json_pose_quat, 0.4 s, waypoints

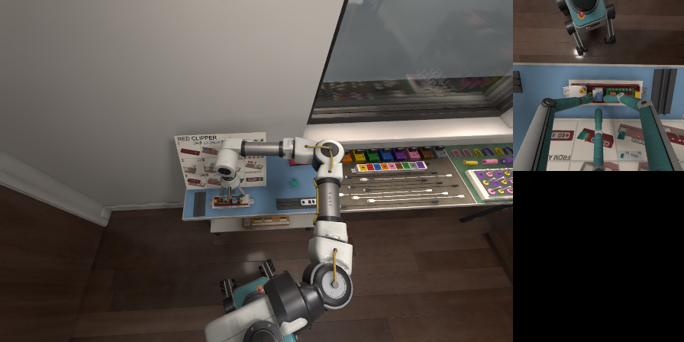R 509 -78 75, -1 1 -100, 75 66 0, 23, tips 0 -18 199, 15 9 199, -15 9 199. Base. Head -22 60. Camera 103 -32 1009, 46 -19 -87, -38 -92 0
{"arm": {"position": [0.509, -0.078, 0.075], "rotation": [0.009, -0.412, -0.911, -0.002], "gripper": 0.023, "thumb": [0.000, -0.018, 0.199], "index": [0.015, 0.009, 0.199], "middle": [-0.015, 0.009, 0.199]}, "base": [0.000, 0.000, 0.000], "head": [-0.392, 1.049]}

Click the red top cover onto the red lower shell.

{"arm": {"position": [0.516, -0.116, 0.115], "rotation": [-0.026, -0.514, -0.858, -0.011], "gripper": 0.013, "thumb": [0.000, -0.013, 0.199], "index": [0.011, 0.006, 0.199], "middle": [-0.011, 0.007, 0.200]}}
